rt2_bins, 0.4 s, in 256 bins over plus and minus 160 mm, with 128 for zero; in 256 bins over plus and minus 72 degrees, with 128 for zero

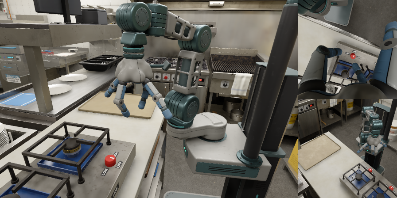R 370 253 1155, 0 0 -100, 50 86 0, 50, tips 0 -34 158, 124 0 138, 0 34 157, -124 0 138. Base. Camera 269 750 1400, 10 -92 -39, -99 -12 2

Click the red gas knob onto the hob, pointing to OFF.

1 128 128 128 128 128 128 176 128 128 128 128 128 128 128 128 128 128 128 128 128 128 128
